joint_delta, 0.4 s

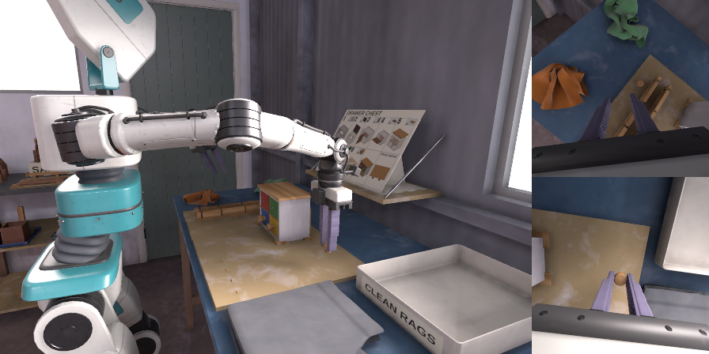R joints 97 30 -115 58 107 -75 -155, 601 -276 87, 1 0 -100, -1 -100 0, 25. L joints 96 80 -92 130 67 -81 -81, 448 363 182, 45 14 -88, 69 -69 24, 40. Torso joints 367. Base. Camera 167 -932 448, 35 91 -22, 93 -36 0

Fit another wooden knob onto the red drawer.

R532507519507501454501496 B500500500
